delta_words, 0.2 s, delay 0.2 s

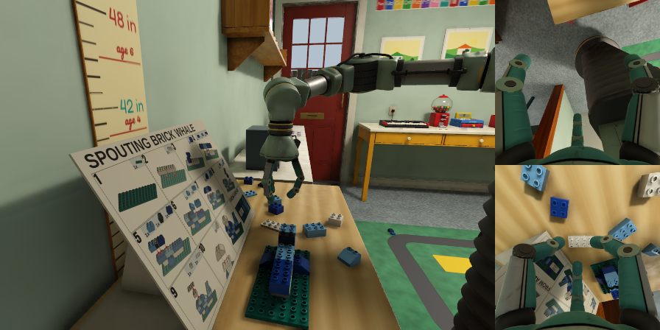R 79 248 632, -1 100 -3, 40 -2 -92, 46, tips 0 -31 147, 27 15 147, -27 15 146. L 328 9 242, 0 100 0, -11 0 99, 142, tips 0 82 147, 71 -41 147, -71 -41 147. Base. Camera 334, 0 27 96, 100 0 0

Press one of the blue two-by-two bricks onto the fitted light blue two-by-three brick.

R left 4 down 29 away 69 tipaway 2 ccw 19 close 1i500500500m500500500 L right 0 B500500500
